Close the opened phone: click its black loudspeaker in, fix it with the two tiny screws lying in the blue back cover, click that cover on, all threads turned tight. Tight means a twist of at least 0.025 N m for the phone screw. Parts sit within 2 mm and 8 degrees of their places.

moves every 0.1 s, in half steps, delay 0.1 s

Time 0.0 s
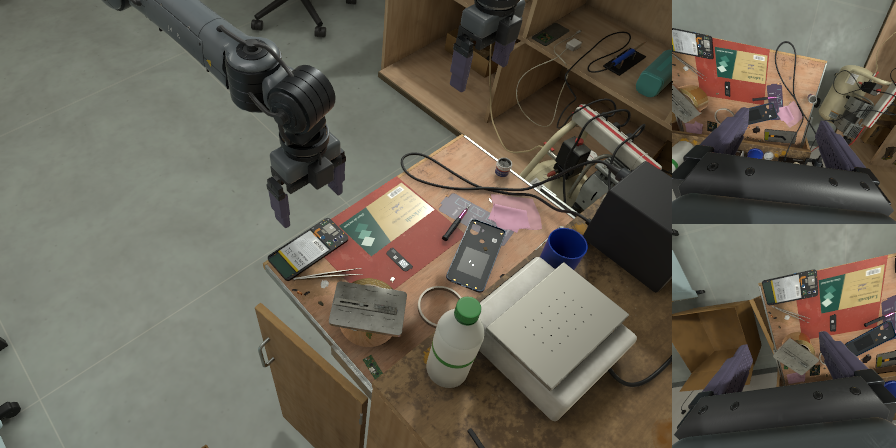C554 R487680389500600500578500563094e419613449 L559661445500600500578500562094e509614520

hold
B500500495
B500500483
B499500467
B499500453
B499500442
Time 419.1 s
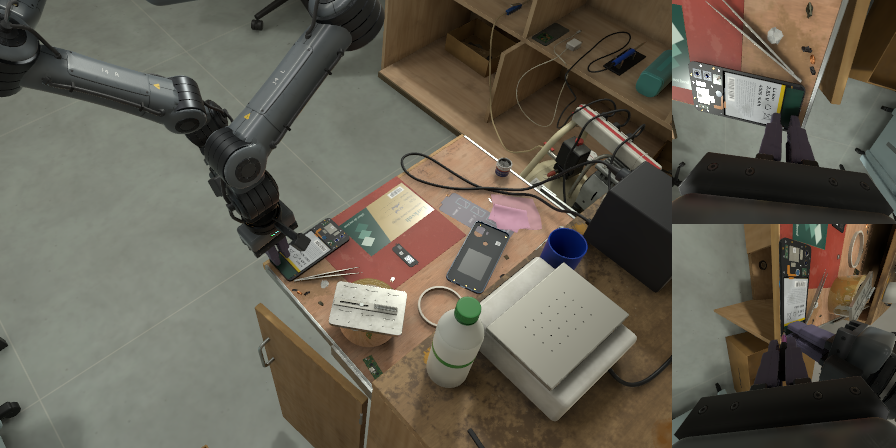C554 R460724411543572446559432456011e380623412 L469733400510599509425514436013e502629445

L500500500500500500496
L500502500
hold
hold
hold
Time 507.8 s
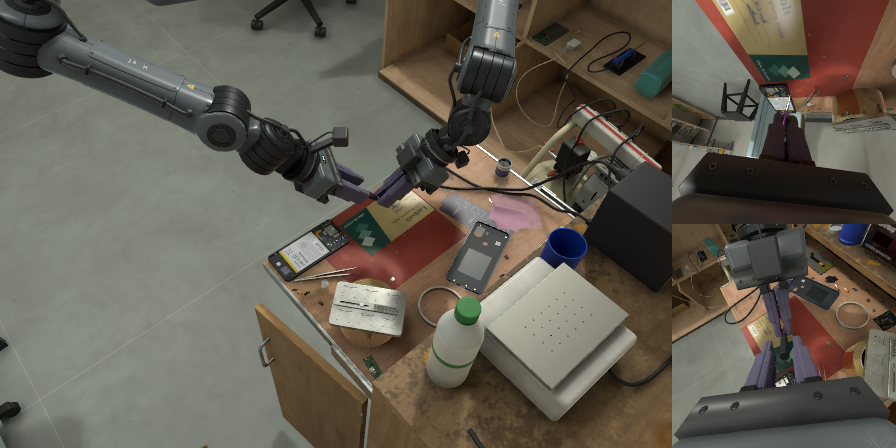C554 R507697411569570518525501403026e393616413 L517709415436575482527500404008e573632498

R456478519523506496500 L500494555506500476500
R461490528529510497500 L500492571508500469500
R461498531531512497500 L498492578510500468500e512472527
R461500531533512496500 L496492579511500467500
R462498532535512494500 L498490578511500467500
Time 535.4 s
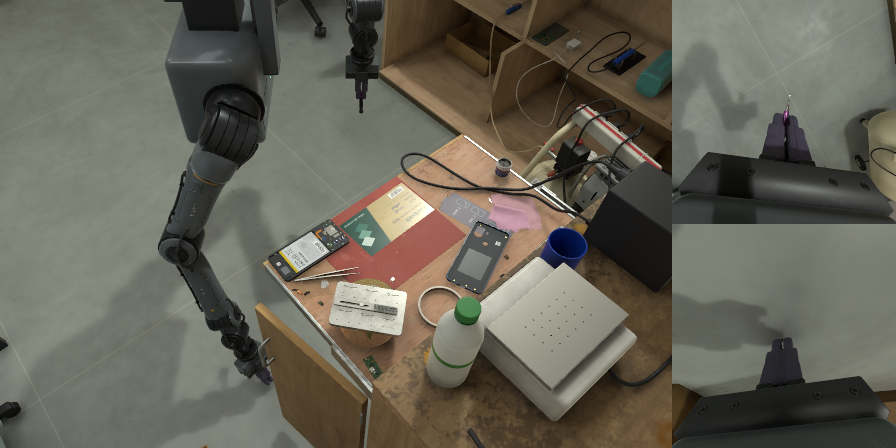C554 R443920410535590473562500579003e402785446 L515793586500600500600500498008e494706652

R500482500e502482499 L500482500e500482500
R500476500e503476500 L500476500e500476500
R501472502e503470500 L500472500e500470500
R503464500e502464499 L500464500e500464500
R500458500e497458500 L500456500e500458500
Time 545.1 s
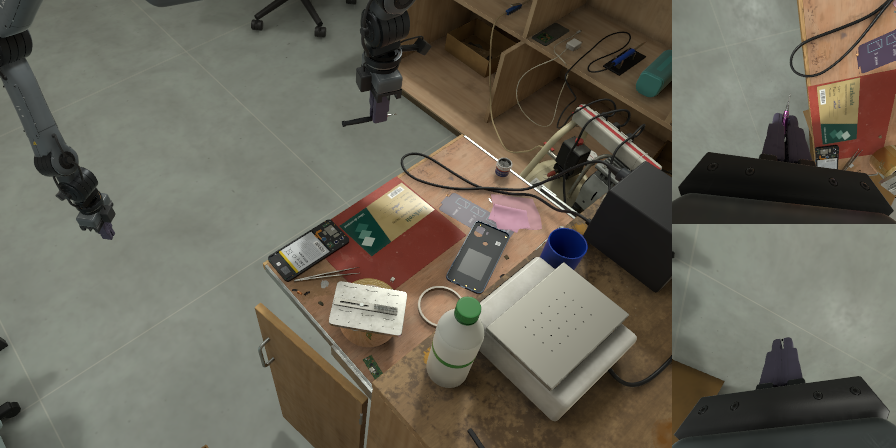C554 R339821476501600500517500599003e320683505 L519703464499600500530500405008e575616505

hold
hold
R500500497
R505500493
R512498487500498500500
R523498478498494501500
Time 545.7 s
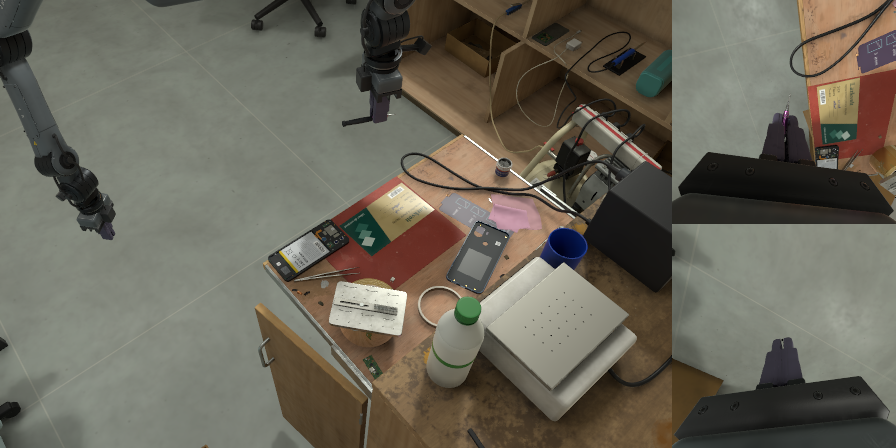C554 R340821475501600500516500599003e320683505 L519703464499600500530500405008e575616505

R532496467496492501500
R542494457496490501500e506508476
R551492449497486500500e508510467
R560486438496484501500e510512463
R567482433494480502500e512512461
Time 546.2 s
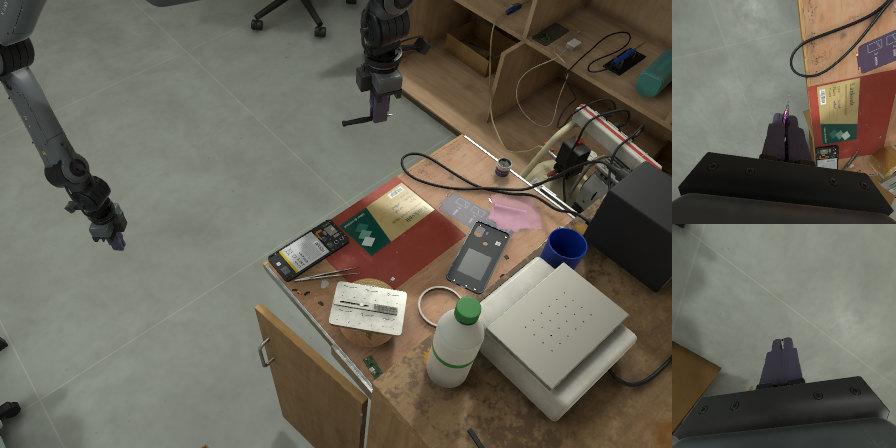C554 R351819464500600497506503600003e322685500 L519703464499600500530500405008e575616505

R574478429493478501500e515512456
R580472424493476498500e517510452
R586464419492474499500e517510446
R590458418492470499500e519508442
R595450420492466499500e521504438
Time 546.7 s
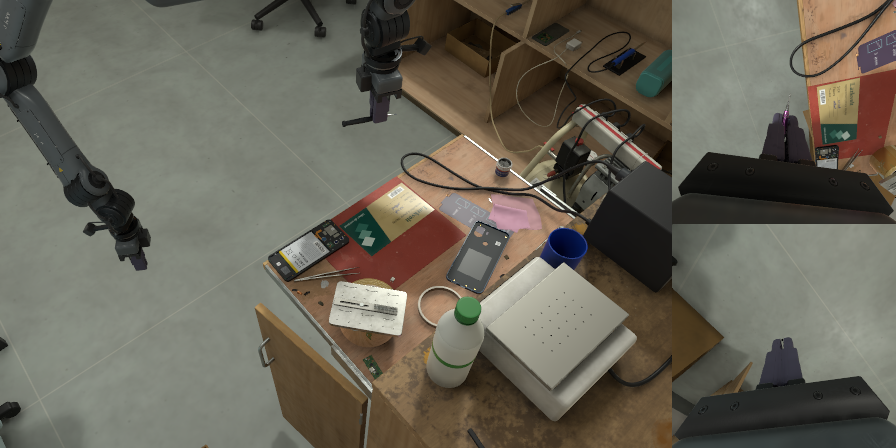C554 R373811443501599490483511598003e326688487 L519703464499600500530500405008e575616505

R599442422490464498500e521498432
R600436423489462496500e520494428
R597430428488458495500e520488428
R595424435488456495500e517482428
R593418442489454493500e516474426
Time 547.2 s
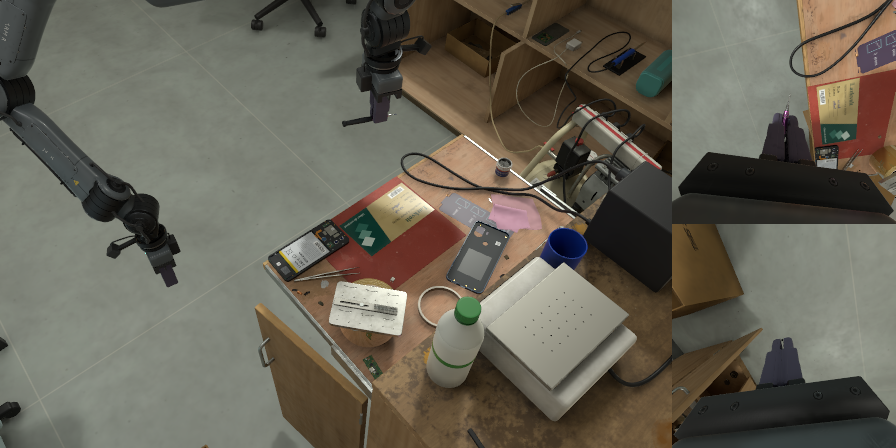C554 R400793421510598481448522583003e331687468 L519703464500600500530500405008e575616505

R586414450489454491500e513468426
R580412458489454491500e509460430
R572412468491452489500e507454431
R566412476492452488500e504448436
R555414482491452487500e498444442
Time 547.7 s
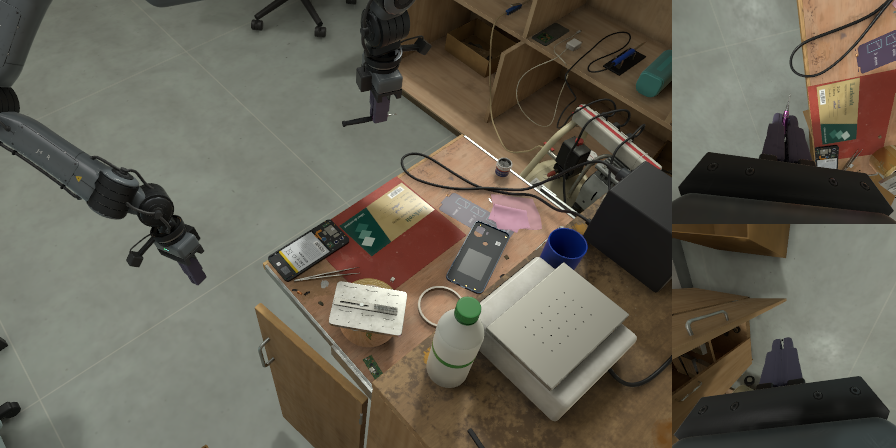C554 R423769409528594479420535549003e335678448 L519703464500600500530500405008e575616505

R548414488493452485500e494438447
R539416496496454485500e492436454
R531416503496456485500e489434459
R522420507497458484500e486434468
R515424511499458483500e484434475
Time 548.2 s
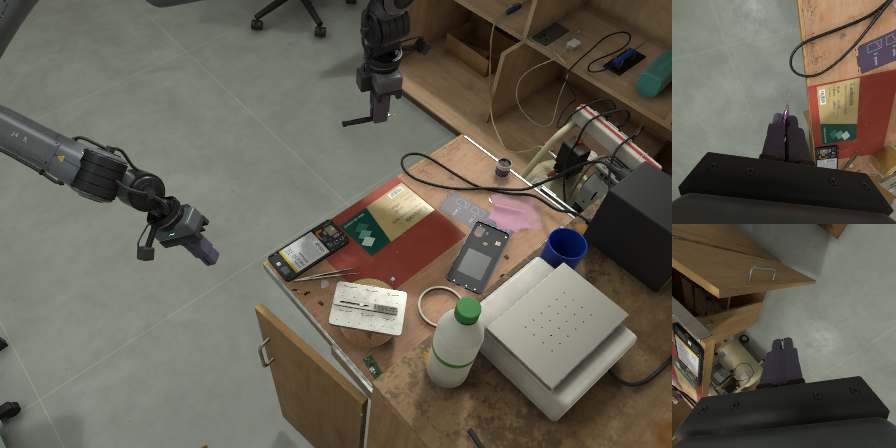C554 R434745408547587490413548509003e333661434 L519703464499600500530500405008e575616505

R506428513500460484500e483436480
R500434516501464486500e483442486
R496438517501468486500e482446491
R491444518501472486500e482450497
R487450519502474487500e482452500
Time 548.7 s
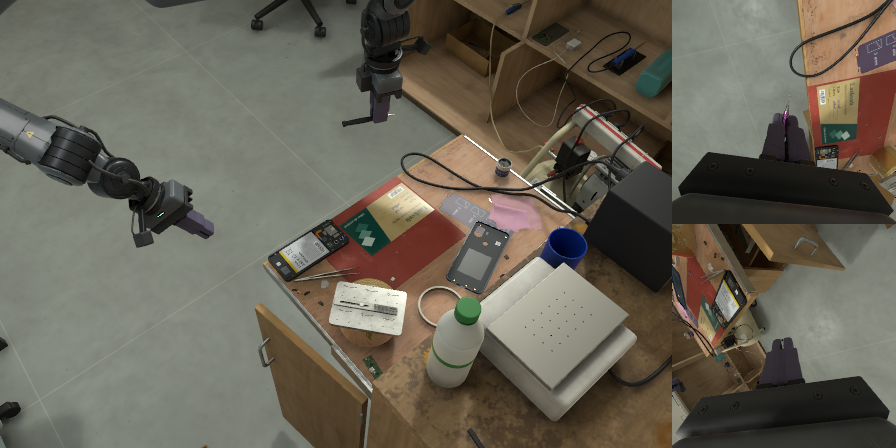C554 R435726412560580508423560479003e328643429 L519703464499600500530500405008e575616505

R486456520504476489500e487462500
R486460517505480490500e488468502
R487466516504482492500e490468501
R488470513502486493500e488476505
R488476513503488495500e490482506
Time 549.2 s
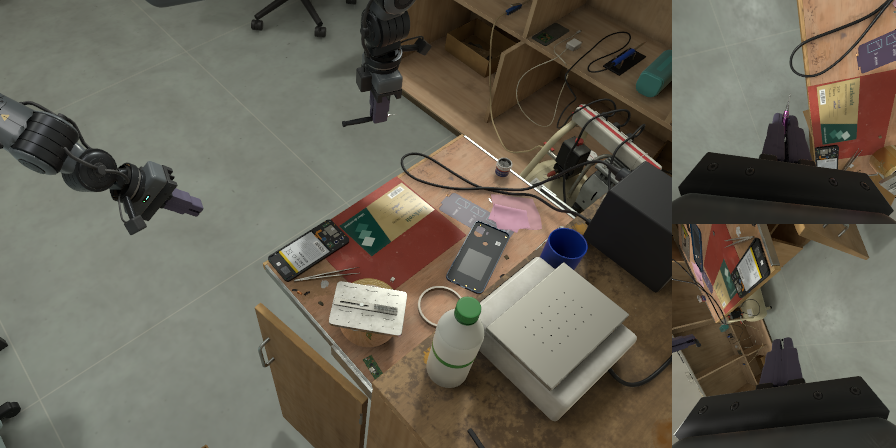C554 R431715417564573523434568466003e324633429 L519703464499600500530500405008e575616505

R489482512503490495500e494482502
R492486506502492496500e497484500
R495490504
R497494503502498499500
hold
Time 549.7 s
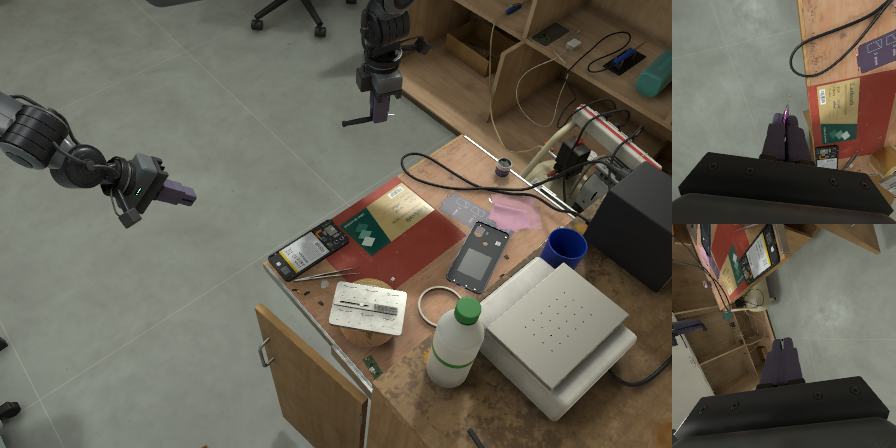C554 R428711419565571529439570463003e322628430 L519703464499600500530500405008e575616505

hold
R506502498497500503500
R533506483492498515500
R559512468488494526500
R574514458483492530500
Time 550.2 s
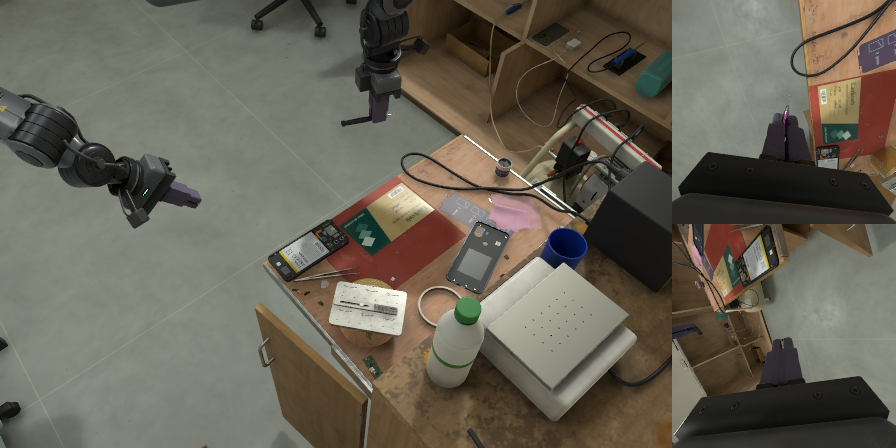C554 R433712417559576527435565460003e325628427 L518703465499600500530501405008e575616505

R574514458482494531500
R570516462483494533500
R570520462485494531500e641474459
R571524460483494530500
R573524459482494531500
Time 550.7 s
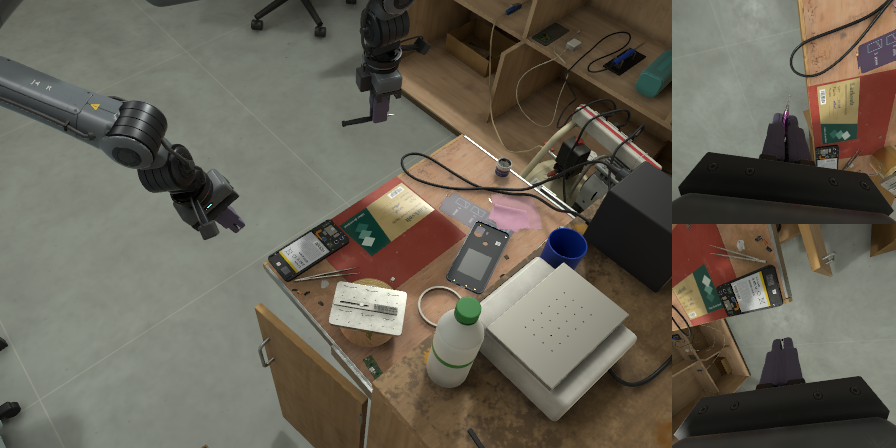C554 R453717405532593517423536448003e360623411 L519703464500600500530500405008e575616505

R569530460483494533500
R567532462483494530500
R558532466485494526500
R548532473487496522500
R531532481492498515500
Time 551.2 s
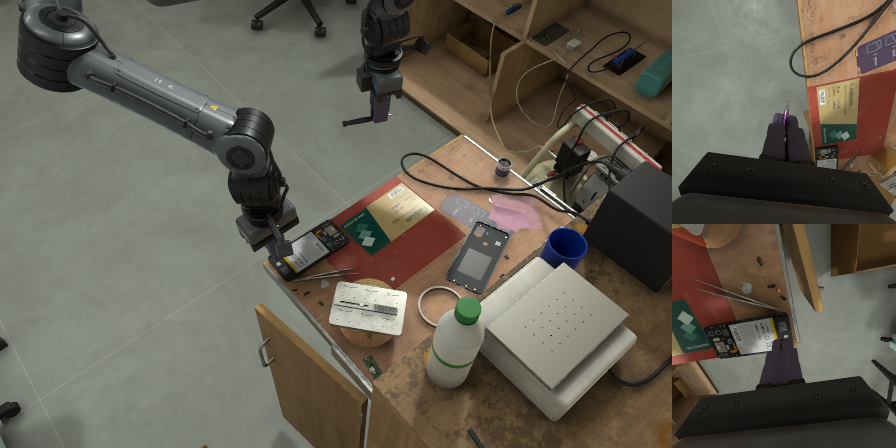C554 R471725395505600504420506440003e402622413 L519703464500600500530500405008e575615505

R517532489495498510500
R503532495
R502530499
R500520500
R500506500
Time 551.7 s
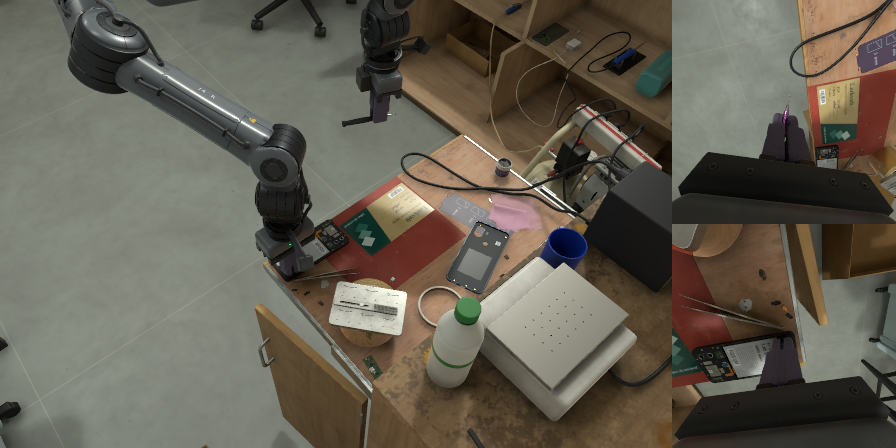C554 R474733393498600501421499439003e416629420 L519703464499600500530500405008e575615505

hold
hold
hold
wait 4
R498500501
hold
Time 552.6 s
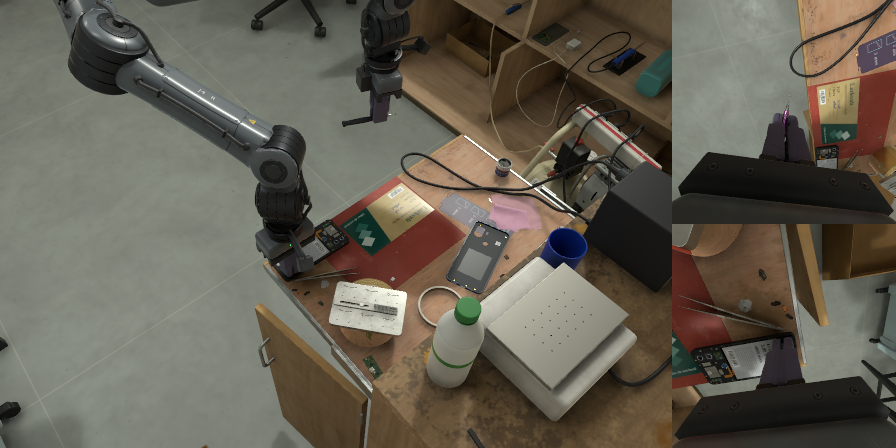C554 R474733393499600501421500439003e416629420 L519703464499600500530500405008e575615505

hold
hold
R501504502
R500508503
hold
R498502501
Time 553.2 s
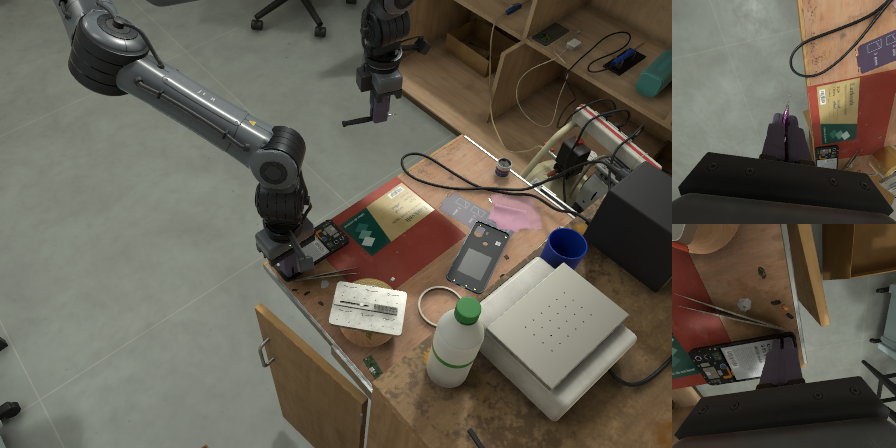C554 R474734393499600501421500439003e416630420 L519703464499600500530500405008e575615505

hold
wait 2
R499502498502500499500
hold
R500500500
hold
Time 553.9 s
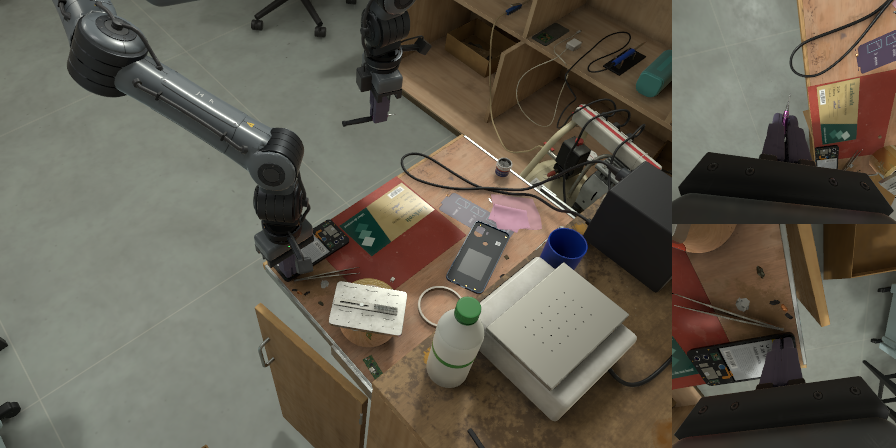C554 R474735393499600502421500439003e415630419 L519703464499600500530500405008e575615505

hold
hold
hold
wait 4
R502502499
hold
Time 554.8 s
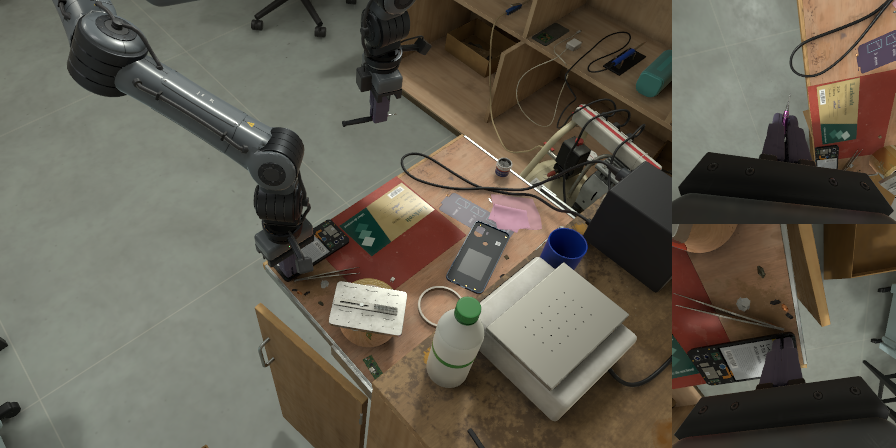C554 R474735393499600502421500439003e415630419 L519703464499600500530500405008e575615505

hold
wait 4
R500502500
hold
hold
hold
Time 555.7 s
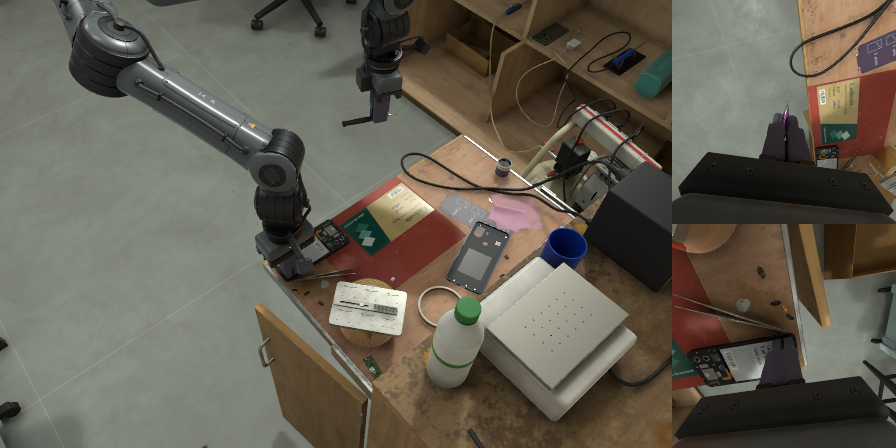C554 R474735393499600502421500439003e416630420 L519703464499600500530500405008e575615505

hold
hold
R500500500500500500510
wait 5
R500496500
R500490500
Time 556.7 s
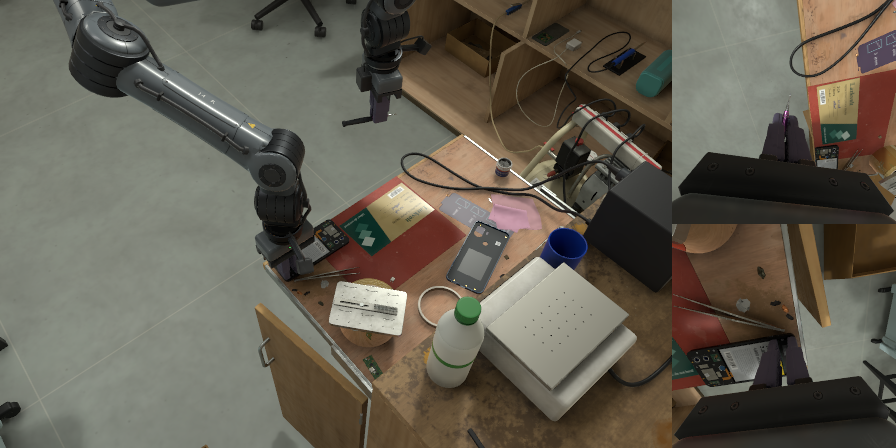C554 R474735393499600502421500439013e416630420 L519703464499600500530500405008e575615505

R500486500
R500486500
R500490500
R500494500
hold
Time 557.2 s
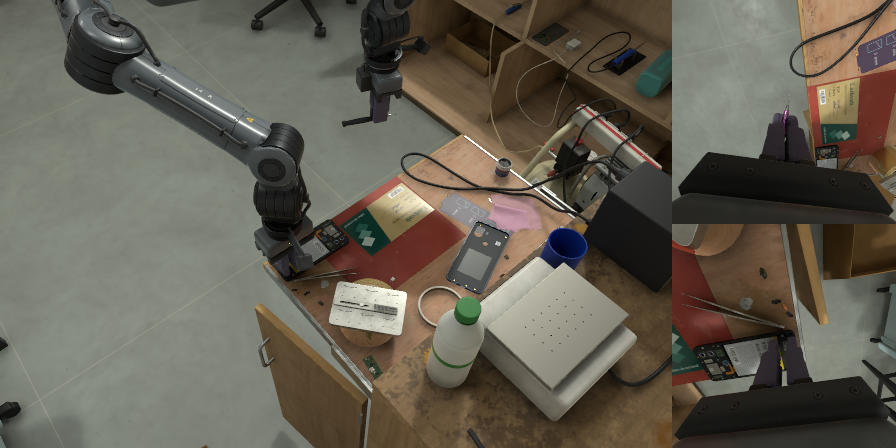C554 R474732393499600502421500439013e415628419 L519703464499600500530500405008e575615505

hold
hold
hold
R501480502499498498513 L500502482498500507500e500498506
R505458503498494494500 L499506464496500514500e506492513
R514454504497486490500 L499506459496502517500e507496515
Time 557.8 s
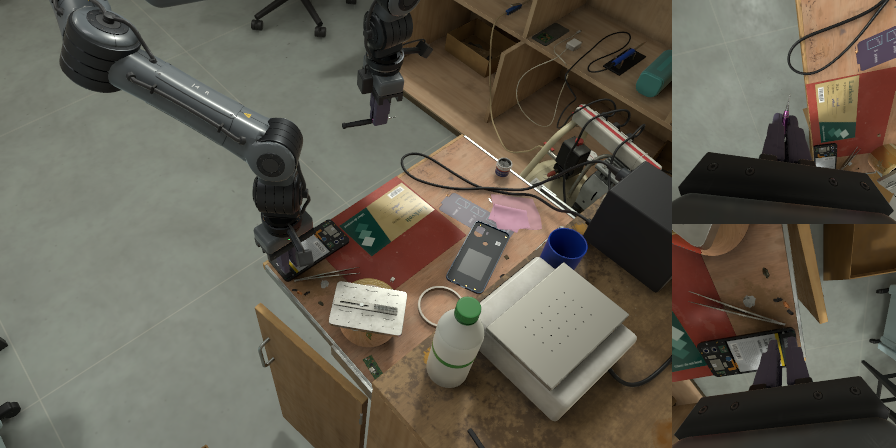C554 R474729393500600501422501438013e414627418 L519704462496600499530501405008e576615506

R522460507494476484500 L501504457493502516500
R526464515494472481500 L499506459493500516500
R524462513495472478500 L498506460496500517500
R526462512495472478500 L499506459496500517500
R526460512493472480500 L499504456493500516500
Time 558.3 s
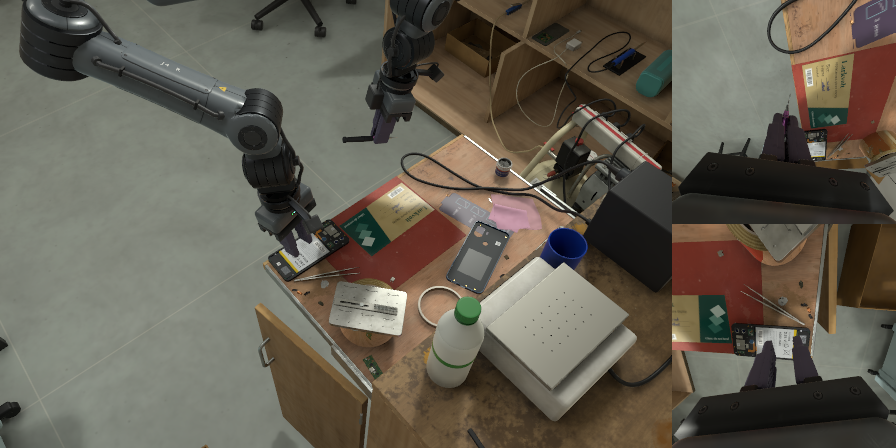C554 R481718396517598498439509421026e404618414 L518705450480598495529501404008e576616508

R527462516493472480500 L500504460493500516500
R527464516495472478500 L499504462496502517500
R526466515495472478500 L498504460496502517500
R526466512493474480500 L499504459493500516500
R526468515493472480500 L502504459493500516500
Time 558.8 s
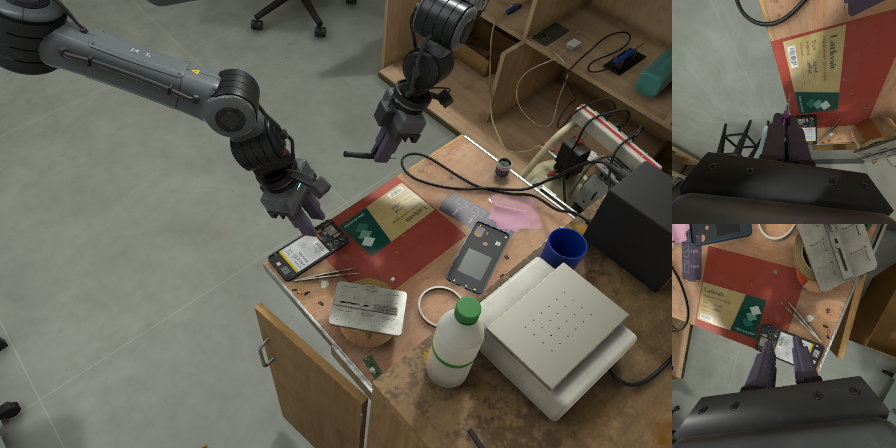C554 R488707400537593499465513407026e395614412 L518706438464593490528501404008e576619507

R524472516493472480500e476492497 L500504460496500517500
R524476516493472480500e476494497 L499504459496500517500
R526478515495472478500e479500497 L499504459493500516500
R526478515495472478500 L499504459493500516500
R524478516493472480500 L500504460494500515500
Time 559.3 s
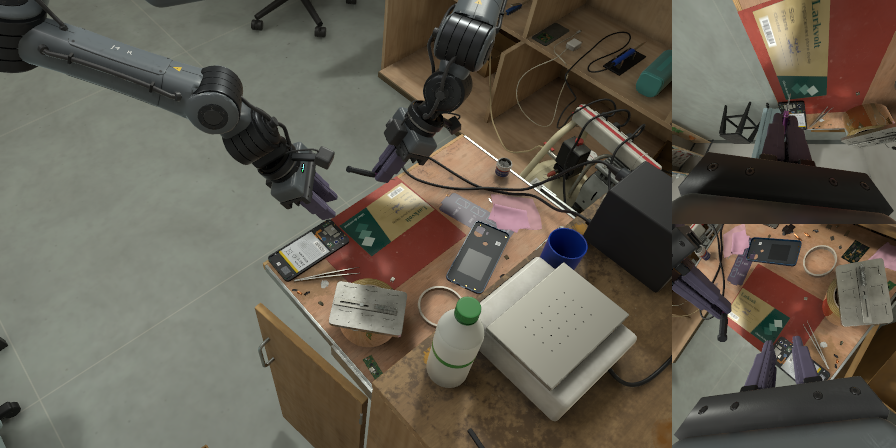C554 R495700404554584505494510401026e389612411 L518708427450585486527500404008e575623505

R524476516493472480500 L499502459494500515500
R523478517493472480500 L499504459496500517500
R523478517493472480500 L500504460494502518500
R521480516494474481500 L500502463494502515500
R513488510497484487500 L502502477496500508500
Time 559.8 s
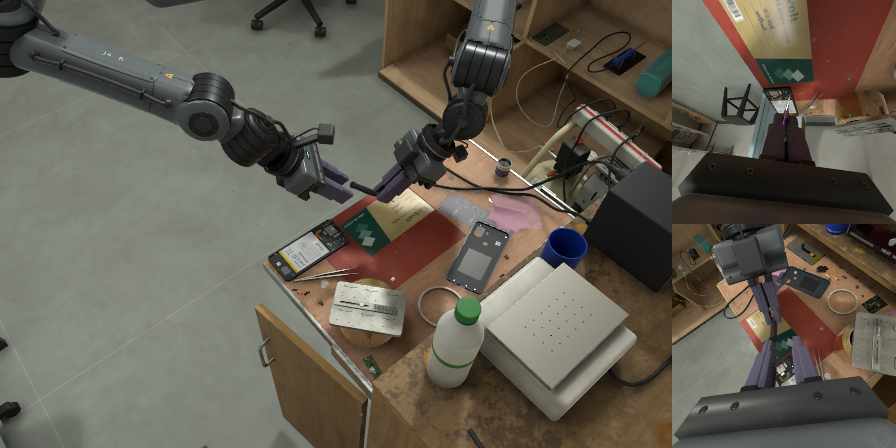C554 R502693409567573516522502402026e386614410 L518709416437576483526500403008e573627499

hold
hold
hold
hold
hold
hold
